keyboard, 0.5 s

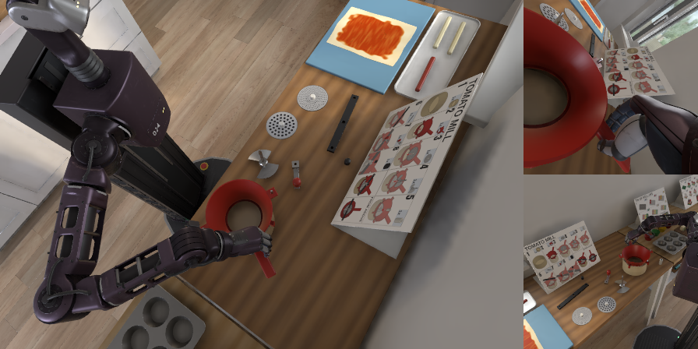R -121 752 114, 19 96 -21, 86 -7 50, 21, tips 12 22 104, 17 56 105, 3 56 105, -11 52 102, -23 51 92. Base. Camera 883, -13 92 38, 99 14 0

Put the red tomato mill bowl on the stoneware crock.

> z14 thumb 0 -14 2 index 0 12 1 middle 0 10 1 ring 0 12 0 little 0 13 0
